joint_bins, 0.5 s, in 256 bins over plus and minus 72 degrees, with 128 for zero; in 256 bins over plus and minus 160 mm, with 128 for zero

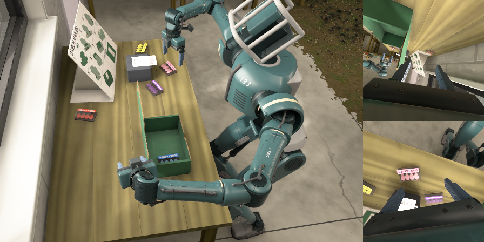R joints 141 85 -124 129 -77 101 14, 312 -350 115, 0 0 -100, -49 87 0, 102. L joints 98 58 -91 67 147 -78 106, 558 282 188, 15 -84 -53, 98 18 0, 63. Torso joints 263. Base. Camera 556 978 1111, -15 -67 -73, -98 19 3

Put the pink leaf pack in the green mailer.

116 135 122 118 112 118 119 246 128 128 128 128 128 128 128 146 128 128 128 128
